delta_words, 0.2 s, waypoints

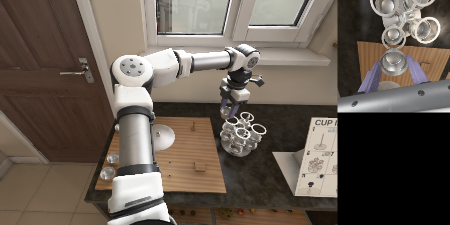R 238 440 486, 0 100 0, 29 0 -96, 50. Base. Head -15 43. Camera 639, 0 68 73, 100 0 0

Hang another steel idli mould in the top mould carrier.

R right 32 down 2 away 3 tipaway 0 close 10 B500500500
